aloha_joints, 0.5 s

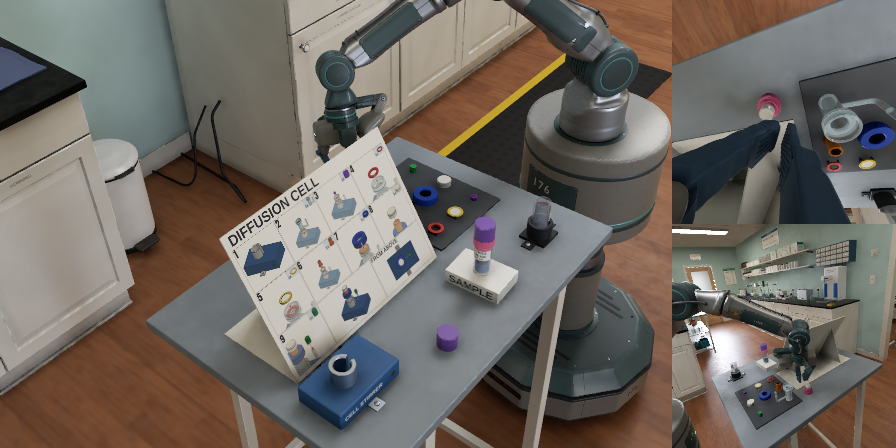R joints 21 41 79 20 61 -98, 661 -158 87, 12 28 -95, -92 39 0, 7. Torso joints 131. Base. Camera 1532 933 1146, -46 -61 -64, -77 64 -5
[0.361, 0.712, 1.380, 0.353, 1.060, -1.703, 0.08, 0.131, 0.000, 0.000, 0.000]

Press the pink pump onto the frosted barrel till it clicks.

[0.325, 0.787, 1.322, 0.268, 1.063, -1.786, 0.70, 0.131, 0.000, 0.000, 0.000]
